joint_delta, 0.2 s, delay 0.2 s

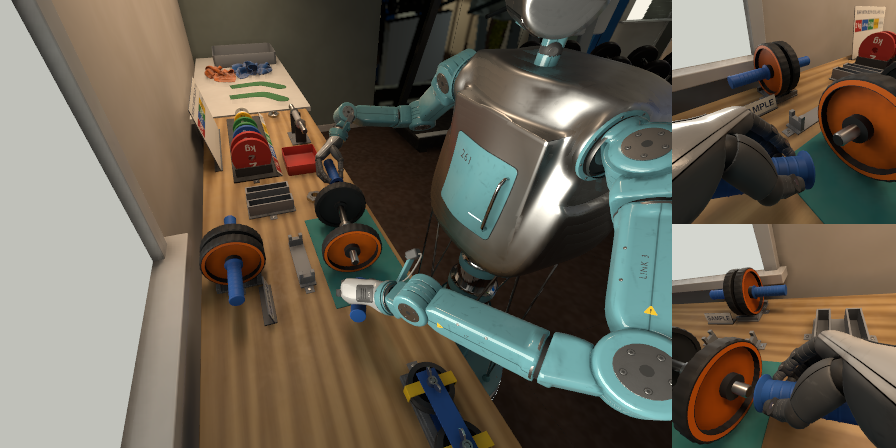R joints -16 45 24 109 87 -68 19, 364 -347 922, -11 74 -66, 97 -7 -24, 22, tips 15 26 124, 22 62 125, 3 64 125. L joints 54 48 -80 106 62 -28 50, 429 68 877, -25 -56 -79, -93 36 4, 22, tips 15 -25 124, 22 -62 125, 5 -63 126. Torso joints 344. Base. Camera 622 502 1479, -23 -73 -65, -96 30 0

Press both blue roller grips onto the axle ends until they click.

R519478441477465520568485t505544479i498473487m502483492 L474483544510503442659485t506456479i498528487m500520490 B500500500
